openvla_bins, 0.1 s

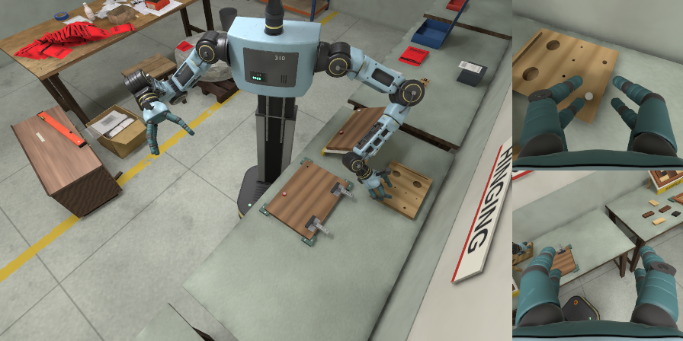R -273 -97 881, 51 86 0, -86 50 -7, 112, tips 19 -66 131, 19 66 131, -19 66 131, -19 -66 131. L 542 88 1132, 75 55 38, -29 78 -55, 40, tips 19 28 131, 19 -28 131, -19 -28 131, -19 29 132. Base. Camera 1067, -3 -58 -81

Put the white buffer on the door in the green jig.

128 128 128 128 128 128 255 128 128 128 128 128 128 128 128 128 128 128 128 130 128 130 128 128 127 92 128 128 128 128 128 128 128 128 128 128 128 128 128 128 128
